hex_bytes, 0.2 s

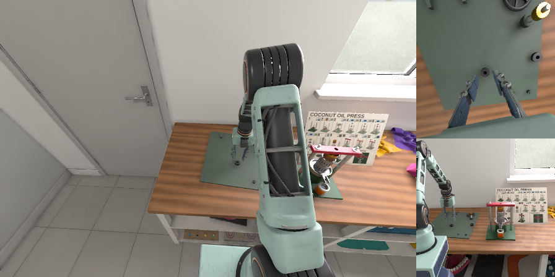R 164 664 522, 1 100 0, 100 -1 -4, 41. Base. Camera 738, 0 71 70, 100 0 0

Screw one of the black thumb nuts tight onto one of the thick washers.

7FF7F282D8117EE7F7B31800800800
